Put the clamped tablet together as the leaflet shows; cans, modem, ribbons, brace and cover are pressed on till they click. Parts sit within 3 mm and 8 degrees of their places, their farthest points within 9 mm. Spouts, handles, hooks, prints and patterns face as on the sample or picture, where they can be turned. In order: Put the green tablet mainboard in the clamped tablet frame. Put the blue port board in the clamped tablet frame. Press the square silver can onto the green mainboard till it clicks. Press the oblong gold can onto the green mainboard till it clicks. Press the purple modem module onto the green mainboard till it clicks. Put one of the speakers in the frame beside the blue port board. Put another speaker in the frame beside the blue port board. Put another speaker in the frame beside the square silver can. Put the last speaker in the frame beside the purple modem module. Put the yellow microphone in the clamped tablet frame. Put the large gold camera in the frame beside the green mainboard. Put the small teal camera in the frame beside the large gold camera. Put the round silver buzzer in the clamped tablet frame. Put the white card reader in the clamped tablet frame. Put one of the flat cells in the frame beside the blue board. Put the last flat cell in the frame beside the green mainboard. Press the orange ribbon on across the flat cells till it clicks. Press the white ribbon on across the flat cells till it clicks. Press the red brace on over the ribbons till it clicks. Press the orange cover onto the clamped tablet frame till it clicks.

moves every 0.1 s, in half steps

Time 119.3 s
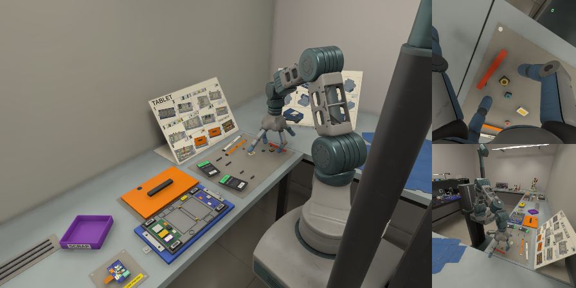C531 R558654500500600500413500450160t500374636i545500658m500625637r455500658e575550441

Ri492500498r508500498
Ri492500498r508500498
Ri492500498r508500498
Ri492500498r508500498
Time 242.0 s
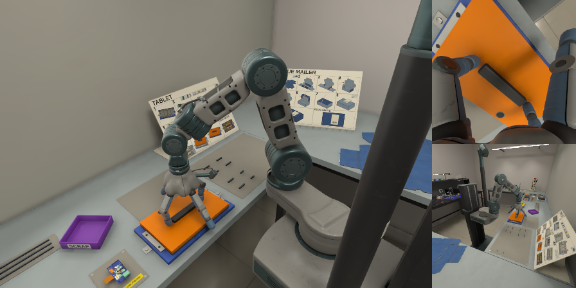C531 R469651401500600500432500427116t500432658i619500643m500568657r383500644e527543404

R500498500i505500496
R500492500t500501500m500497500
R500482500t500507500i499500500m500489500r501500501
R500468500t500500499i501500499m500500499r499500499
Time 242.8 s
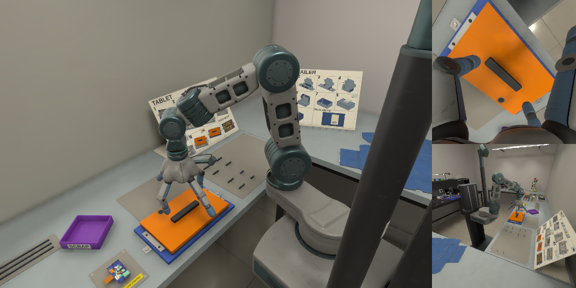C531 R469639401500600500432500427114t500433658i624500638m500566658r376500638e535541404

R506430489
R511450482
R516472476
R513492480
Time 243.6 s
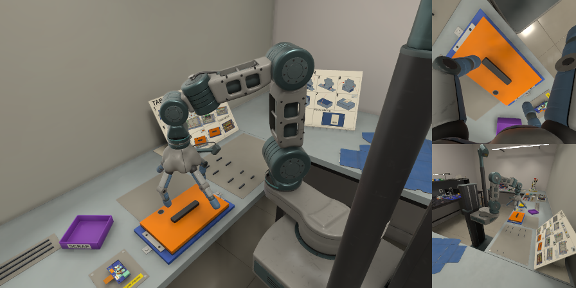C531 R472626396500600500432500427114t500433657i624500638m500567658r376500638e541540403

hold
hold
hold
hold
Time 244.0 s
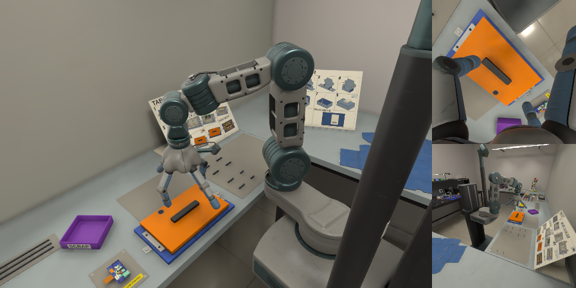C531 R472626396500600500432500427114t500433657i624500638m500567658r376500638e541540403

hold
hold
hold
hold
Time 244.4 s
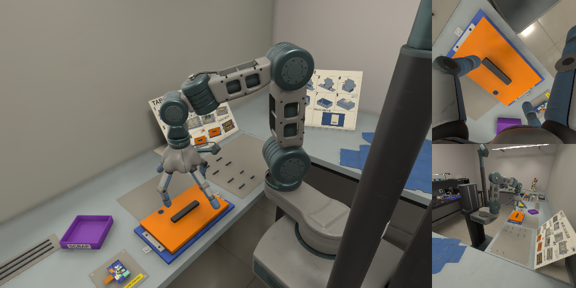C531 R472626396500600500432500427114t500433657i624500638m500567658r376500638e541540403

done
